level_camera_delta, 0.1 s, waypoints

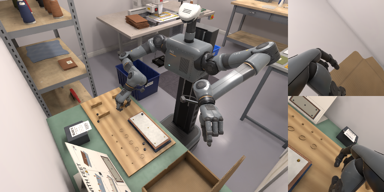R -143 808 794, -3 100 -2, -79 -4 -61, 11, tips 17 27 108, 26 66 109, 6 44 75, -13 40 66. L 232 541 367, 0 72 -70, 1 70 72, 29, tips 17 -15 124, 26 -78 125, 6 -44 75, -13 -40 67. Base. Camera 884, -1 66 75, 100 1 0

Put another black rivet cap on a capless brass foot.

R473499499500498501500t500500500i500500500m500500500r500500500 L499499500501501500499t500500500i500500500m500500500r500500500 B500500500
